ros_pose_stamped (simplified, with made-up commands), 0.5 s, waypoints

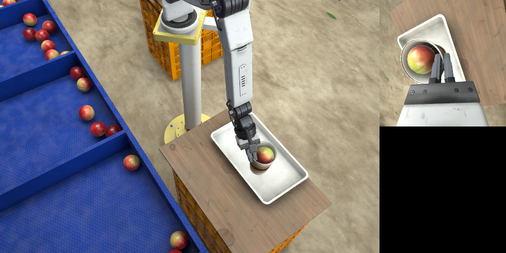R 483 328 153, 41 36 -84, 50 -86 -12, 5. Camera 1019 265 1151, -52 -14 -84, -22 98 -3
pose: {position: {x: 0.4826, y: 0.3276, z: 0.1526}, orientation: {x: -0.930, y: -0.235, z: -0.252, w: 0.128}}
gripper: {position: 0.0052}

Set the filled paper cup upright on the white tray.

pose: {position: {x: 0.4472, y: 0.3504, z: 0.1116}, orientation: {x: -0.918, y: -0.274, z: -0.249, w: 0.141}}
gripper: {position: 0.0056}
